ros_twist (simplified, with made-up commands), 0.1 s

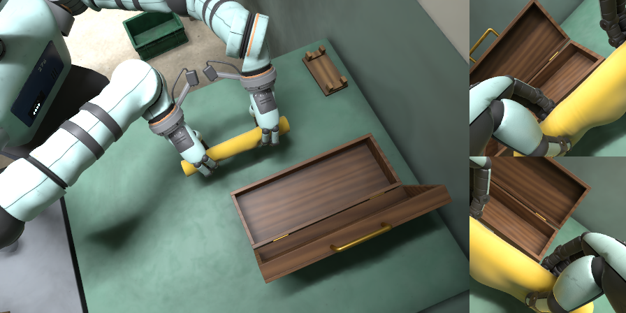R 627 -61 90, 21 13 -97, 66 -75 5, 22, tips 13 19 105, 18 54 106, 4 53 106. L 718 20 91, 0 -7 -100, -66 75 -5, 23, tips 13 -17 105, 21 -53 106, 6 -53 106. Base. Camera 796 -227 700, -19 28 -94, 95 31 -10

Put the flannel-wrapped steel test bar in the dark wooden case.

right_twist: {linear: {x: 0.000, y: 0.000, z: 0.000}, angular: {x: 0.00, y: 0.00, z: 0.00}}
right_gripper: {position: 0.007}
right_thumb: {thumb_x: 0.000, thumb_y: 0.000, thumb_z: 0.000}
right_index: {index_x: 0.000, index_y: 0.000, index_z: 0.000}
right_middle: {middle_x: 0.000, middle_y: 0.000, middle_z: 0.000}
left_twist: {linear: {x: 0.000, y: 0.000, z: 0.000}, angular: {x: 0.00, y: 0.00, z: 0.00}}
left_gripper: {position: 0.008}
left_thumb: {thumb_x: 0.000, thumb_y: 0.000, thumb_z: 0.000}
left_index: {index_x: 0.000, index_y: 0.000, index_z: 0.000}
left_middle: {middle_x: 0.000, middle_y: 0.000, middle_z: 0.000}
cmd_vel: {linear: {x: 0.000, y: 0.000}, angular: {z: 0.00}}
